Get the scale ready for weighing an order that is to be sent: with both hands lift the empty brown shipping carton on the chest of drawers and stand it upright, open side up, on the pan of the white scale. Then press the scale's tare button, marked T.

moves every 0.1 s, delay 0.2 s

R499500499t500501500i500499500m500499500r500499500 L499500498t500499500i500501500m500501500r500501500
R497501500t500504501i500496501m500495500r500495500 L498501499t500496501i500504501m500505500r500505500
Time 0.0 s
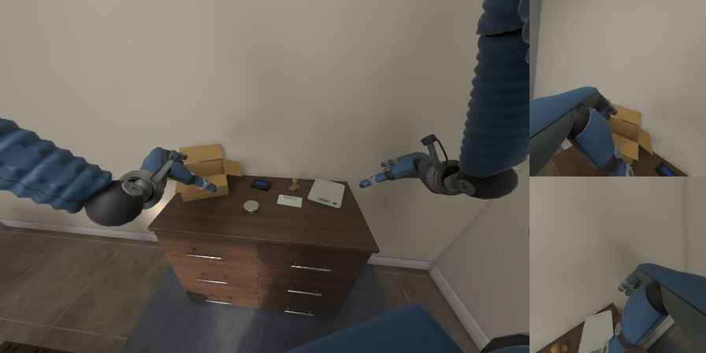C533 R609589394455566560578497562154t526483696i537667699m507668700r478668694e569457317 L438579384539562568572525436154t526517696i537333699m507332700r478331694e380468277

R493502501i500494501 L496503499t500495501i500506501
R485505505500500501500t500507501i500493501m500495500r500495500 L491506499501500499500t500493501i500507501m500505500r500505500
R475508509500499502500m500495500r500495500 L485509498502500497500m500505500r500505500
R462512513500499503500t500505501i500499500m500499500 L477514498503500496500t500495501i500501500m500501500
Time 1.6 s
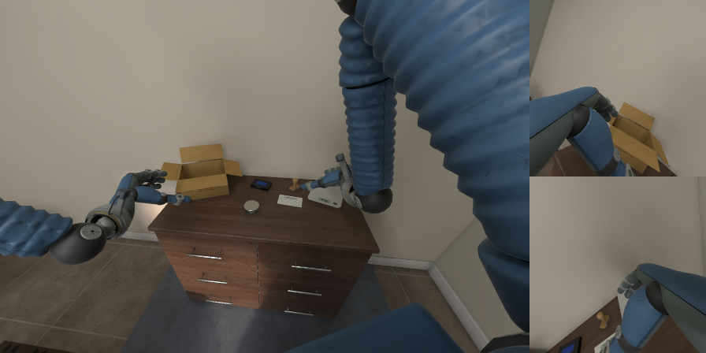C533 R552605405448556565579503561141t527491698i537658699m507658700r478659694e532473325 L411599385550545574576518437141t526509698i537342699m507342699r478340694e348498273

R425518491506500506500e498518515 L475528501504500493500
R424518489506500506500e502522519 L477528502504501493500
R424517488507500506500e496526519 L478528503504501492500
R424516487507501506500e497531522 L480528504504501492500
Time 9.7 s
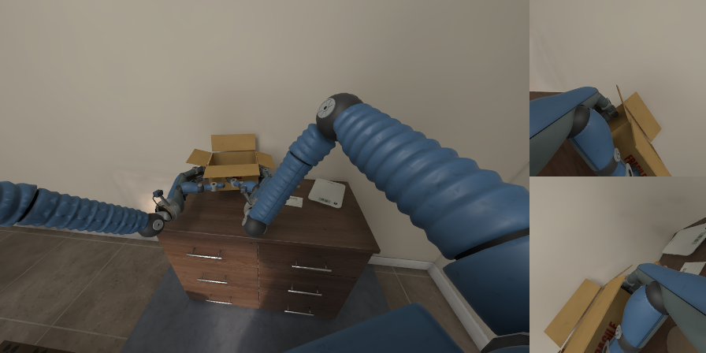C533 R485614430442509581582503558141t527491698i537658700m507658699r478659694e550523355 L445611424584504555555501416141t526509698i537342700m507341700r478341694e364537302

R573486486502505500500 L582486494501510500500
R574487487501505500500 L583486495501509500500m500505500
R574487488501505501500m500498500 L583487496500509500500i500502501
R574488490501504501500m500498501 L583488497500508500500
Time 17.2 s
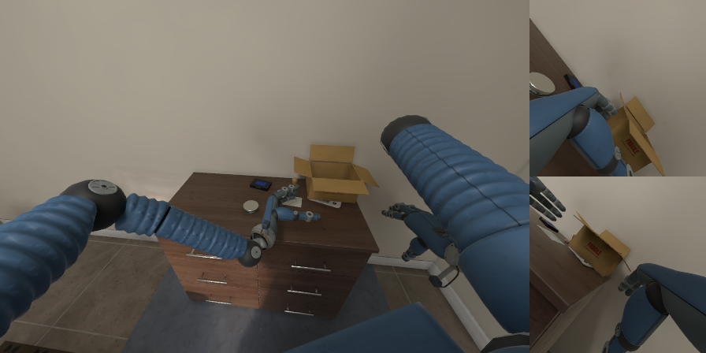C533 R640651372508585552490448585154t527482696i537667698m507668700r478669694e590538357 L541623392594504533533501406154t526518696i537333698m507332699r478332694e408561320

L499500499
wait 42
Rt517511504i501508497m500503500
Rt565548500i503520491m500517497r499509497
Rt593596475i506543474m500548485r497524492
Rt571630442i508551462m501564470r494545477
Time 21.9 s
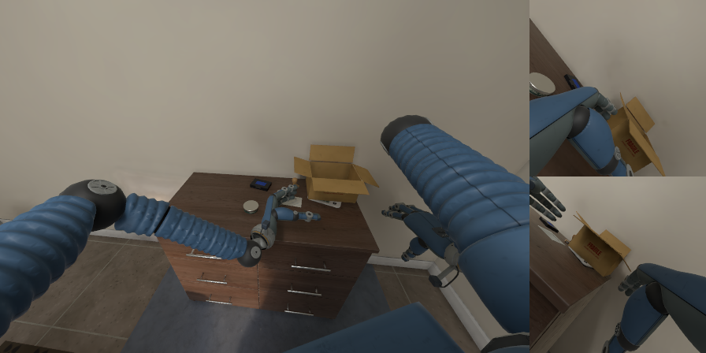C533 R640651372508585552490448585154t539489699i538672697m507670700r478669694e590538357 L541623392594504533533501406154t526518696i537333698m507332699r478332694e408561320

Rt503632426i506537470m501545476r494540476
Rt483594440m501521484r495533473
R496498500t473539477i501507492m500511489r498512489 L498500499
Rt485508498i502505495m500501499r499503497
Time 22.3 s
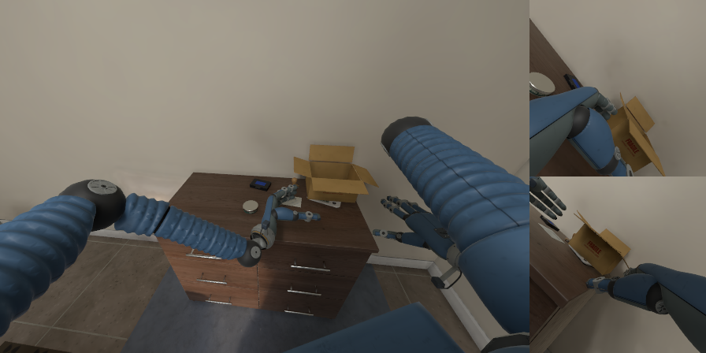C533 R640651372508585553489448585060t620642631i545720665m508735672r472717669e590539357 L541623392594504533533501406154t526518696i537333698m507332699r478332694e407561320

Rt490494512i503490508m500439533r501468523 L500500498
R501500498t484481522i504468523m501353516r506394529
R500501498500500500500t473471525i504469522m502337443r511346475
Rt466472520i503477514m501398409r509379410 L499500499
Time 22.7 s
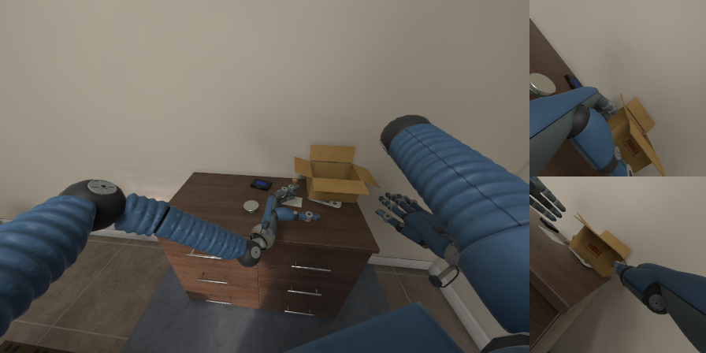C533 R640650372508585552490449585025t593656630i548714671m508700694r471704678e590538357 L541623392594504533533501406154t526517696i537333698m507332699r478332694e408561320

R499500499t474486507i500483508m501473429r506449411
Rt487494500i499487506
Rt498497500i499492503m500501491r500502489 L499500499
Rt500496500m500501496
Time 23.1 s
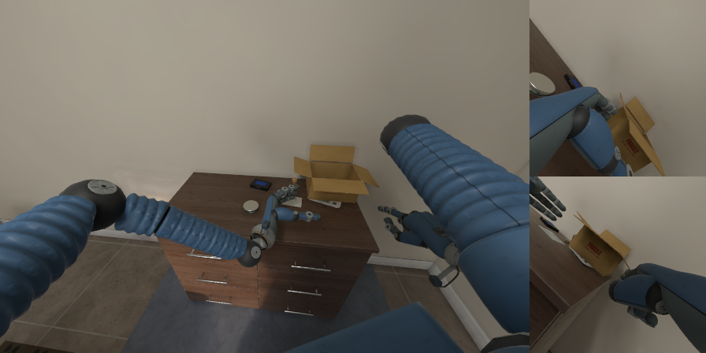C533 R640651372508585552490449585000t557627652i551680692m509563609r482559601e590538357 L541623392594504533533501406154t526517696i537333698m507332699r478332694e408561320

hold
Rr500500499
hold
R498500499
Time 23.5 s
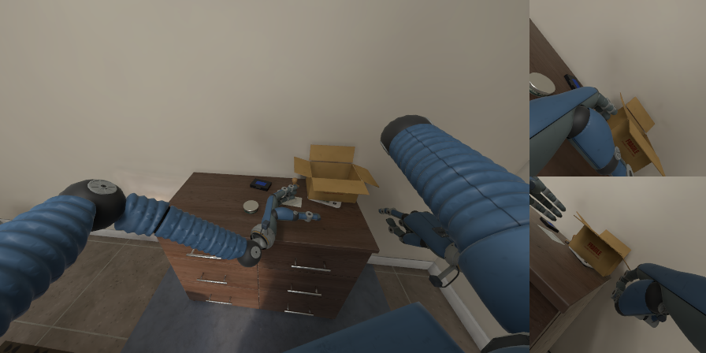C533 R640650372508585552490449585000t556624652i550676693m509565603r482561595e590538357 L541623392594504533533501406154t526517696i537333698m507332699r478332694e408561320

R495500501
R490501504
R481501509
R472502514
R461502521
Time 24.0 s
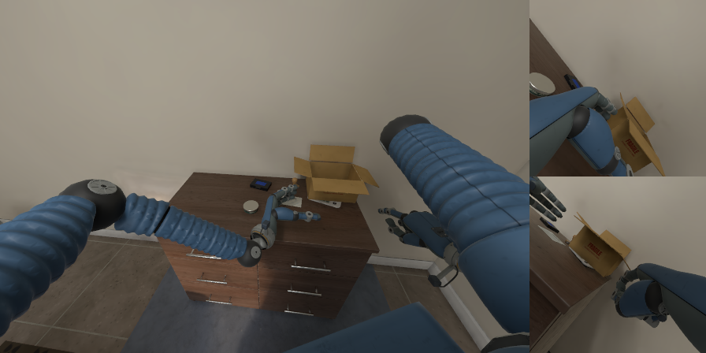C533 R638651373508585552490449585000t556624652i550676693m509565603r482560595e588537357 L541623392594504533533501406154t526517696i537333698m507332699r478332694e408561320

R451502527
R444503531
R439504532e448478501
R438504533e448479499
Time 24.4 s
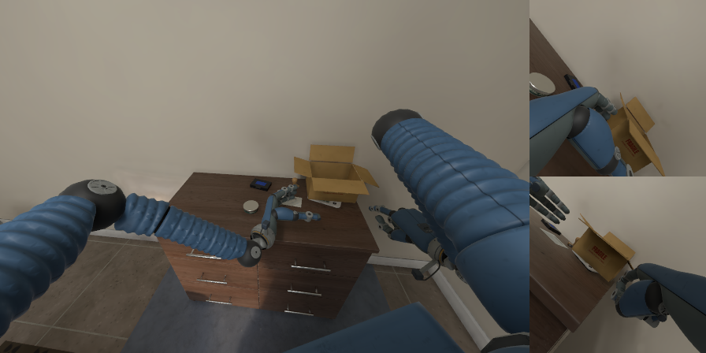C533 R628651379508585552490448585000t556624652i550676693m509565603r482560595e578532358 L541623392594504533533501406154t526517696i537333698m507332699r478332694e408561320

R440505532e450481498
R445506529 Le499505499
R453508524
R463512518
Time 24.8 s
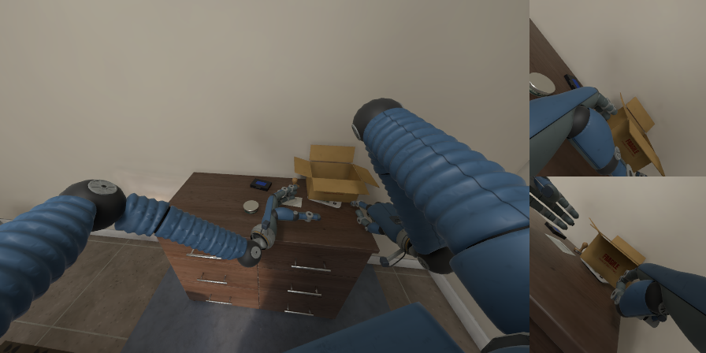C533 R610653389509585552490449585000t556624652i550676693m509565603r482560595e564527358 L541623392594504533533501406154t526517696i537333698m507332699r478332694e408562320

R474514512
R485515507
R493515502
R498513500
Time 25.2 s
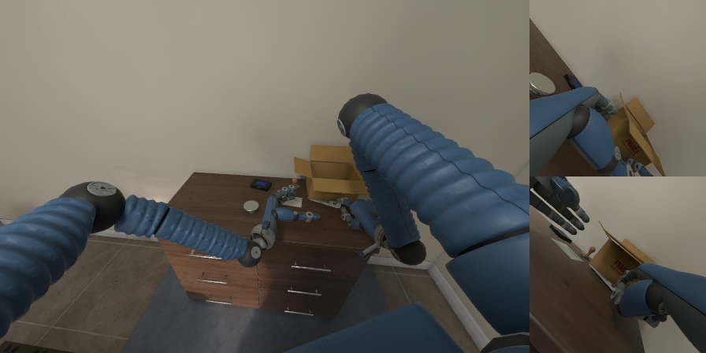C533 R600657396509585552490449585000t556624652i550676693m509565603r482560595e558527357 L541623392594504533533501406154t526517696i537333698m507332699r478332694e408563320

R500511499
hold
R500505499
R500499498i500497501
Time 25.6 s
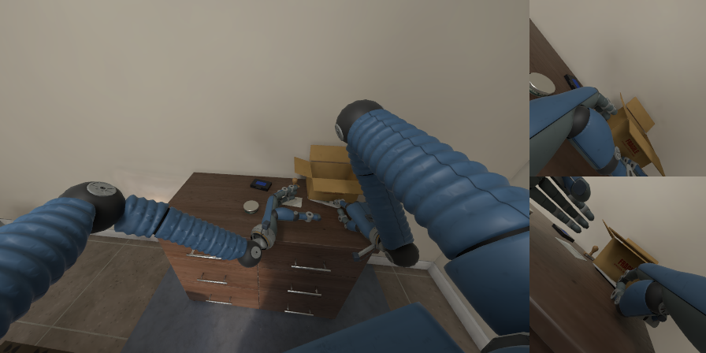C533 R599660396508584553490448585000t556624652i550678693m509565603r482560595e559531358 L541623392594504533533501406154t526518696i537333698m507332699r478332694e408563320

R504493496i501496501
R513486491i501495502
R525481484
R540479476
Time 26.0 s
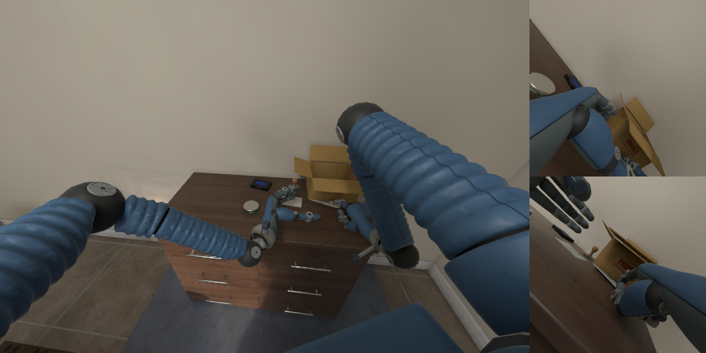C533 R599659396508584554490447584000t556624652i551677692m509565603r482560595e560530358 L541623392594504533533501406154t526517696i537333698m507332699r478332694e408563320

R553481469i499500500
R562485463i499502499
R567488461e548517501
R569489459e550520500
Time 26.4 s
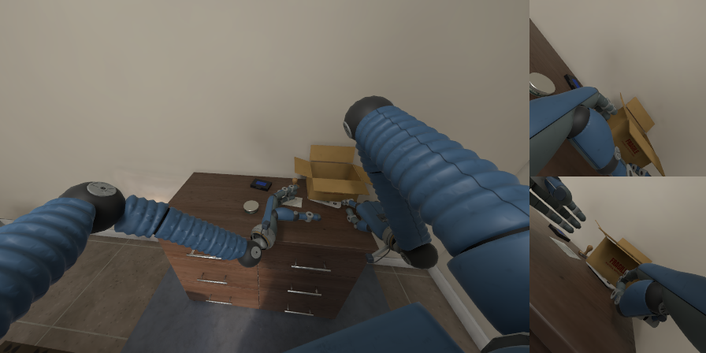C533 R610653389508585552490449585000t556624652i550674694m509565603r482560595e568528358 L541623392594504533533501406154t526518696i537333698m507332699r478332694e408563320

R568490460
R565490462
R559491465e555507492
R550493470e557495488
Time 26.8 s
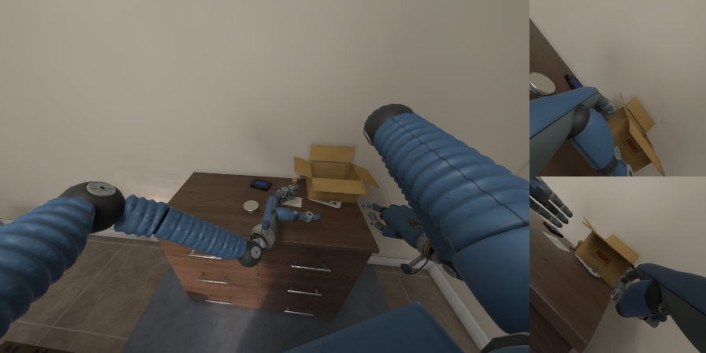C533 R630650378507585552490449585000t556624652i550676693m509565603r482560595e583534357 L541623392594504533533501406154t526517696i537333698m507332699r478332694e407562320

R540494475e554485486
R529495482e542483487
R519497487e529485490
Re516489494
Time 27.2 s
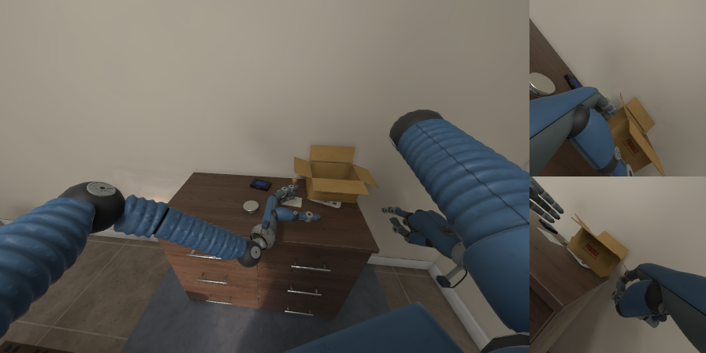C533 R645648369507585552490448585000t556624652i550676693m509565603r482560595e600533354 L541623392594504533533501406154t526518696i537333698m507332699r478332694e407563320

R504499496
hold
hold
hold
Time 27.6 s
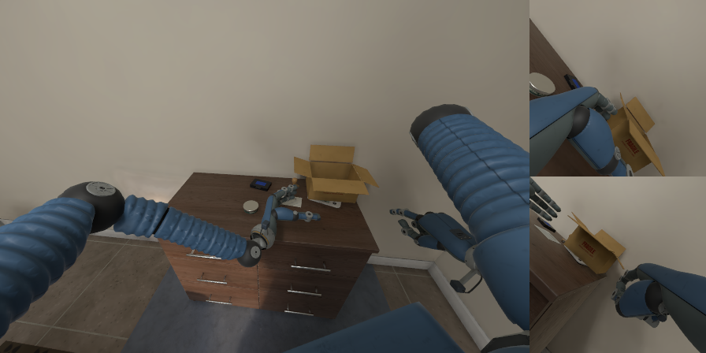C533 R648647367508585552490448585000t556624652i550676693m509565603r482560595e604531352 L540623393594504533533501406154t526517696i537333698m507332699r478332694e407563320

hold
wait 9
Rt500498502m500500501
Rt498479523i497498502m500497516r500498506
Rt491437545i492495504m499513559r500496535
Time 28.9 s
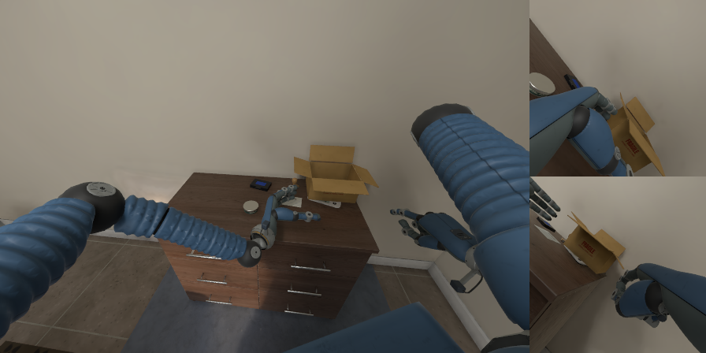C533 R648647367508585552490449585000t556623652i550676693m509565603r482560595e604531352 L541623392594504533533501406154t526518696i537333698m507332699r478332694e407563320

Rt483398545i489489506m498559587r497537587
Rt478388521i491493503m495591572r496596589
Rt480428502m496579535r497604554
Rt487460493m502547506r500564510
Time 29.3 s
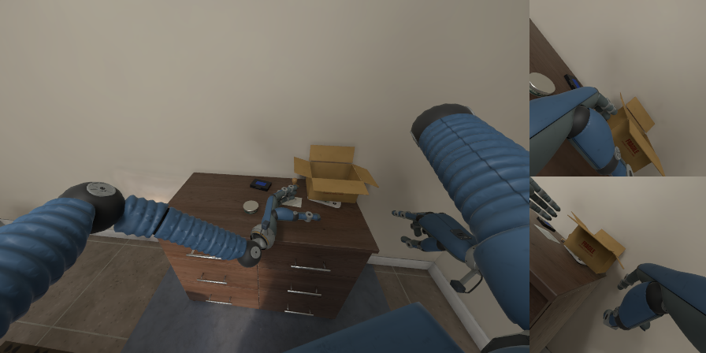C533 R648647367508585552490449585094t540522704i539667699m505618694r479596685e604531352 L541623392594504533533501406154t526517696i537333698m507332699r478332694e407563320

Rm501522499r500524497
Rr500511498
hold
hold
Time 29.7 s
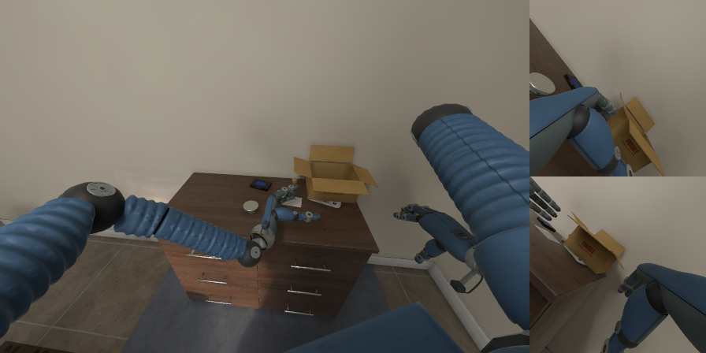C533 R648647367508585552490449585154t527484697i537661700m507667700r478665694e604531352 L541623392594504533533501406154t526517696i537333698m507332699r478332694e407563320

hold
hold
hold
hold
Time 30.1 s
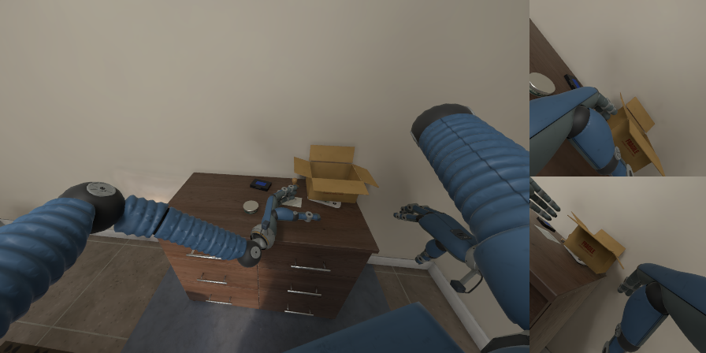C533 R648647367508585552490449585154t527483696i537661700m507668700r478668694e604531352 L541623392594504533533501406154t526517696i537333698m507332699r478332694e407563320

hold
hold
hold
hold
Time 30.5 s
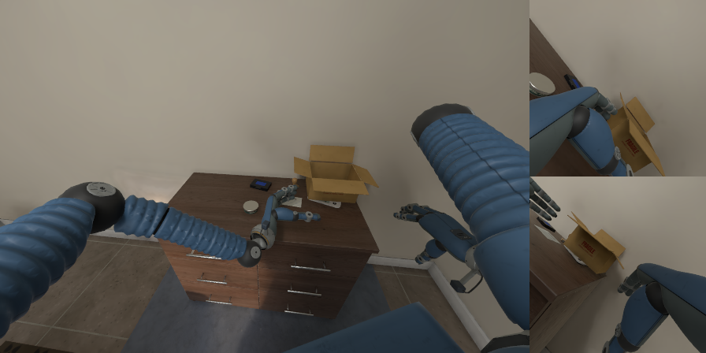C533 R648647367508585552490449585154t527483696i537661700m507668700r478668694e604531352 L541623392594504533533501406154t526517696i537333698m507332699r478332694e407563320

hold
hold
hold
hold
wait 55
done
